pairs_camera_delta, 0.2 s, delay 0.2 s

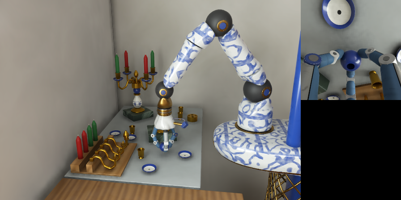R 63 199 1190, 3 95 31, -85 18 -50, 34, tips 0 -24 146, 21 12 146, -24 13 146. Base. Camera 1395, -3 -95 -30

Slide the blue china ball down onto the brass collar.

position x=-5 y=-100 z=+12 rotation rx=+0.0 ry=+0.6 rz=+0.2 grip=-14 thumb thumb_x=+0 thumb_y=+12 thumb_z=-5 index index_x=-17 index_y=-9 index_z=-8 middle middle_x=+17 middle_y=-9 middle_z=-8 | base forward=+0 left=+0 turn_left=+0.0
